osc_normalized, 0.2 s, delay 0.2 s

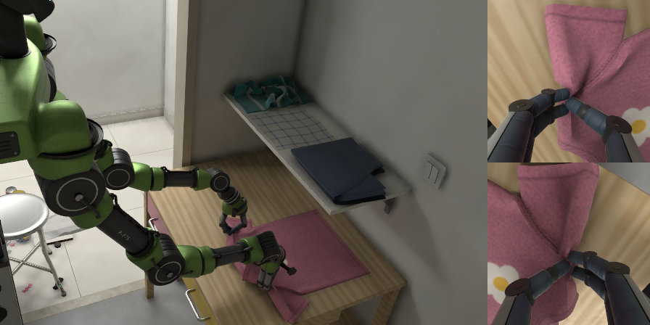R 676 -159 807, 0 1 -100, -87 -50 0, 0, tips 0 -6 142, 12 8 145, -12 8 144. L 675 110 807, 0 0 -100, 86 -50 0, 0, tips 0 5 142, 12 -7 145, -12 -6 144. Base. Camera -44 -1089 2104, 43 70 -58, 88 -46 10

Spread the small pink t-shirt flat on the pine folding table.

[-0.002, -0.001, 0.009, 0.000, 0.000, 0.000, 1.00, 0.000, 0.000, 0.000, 0.000, 0.000, 0.000, 0.000, 0.000, 0.000, -0.003, 0.000, 0.006, 0.000, 0.000, 0.000, 1.00, 0.000, 0.000, 0.000, 0.000, 0.000, 0.000, 0.000, 0.000, 0.000, 0.000, 0.000, 0.000]
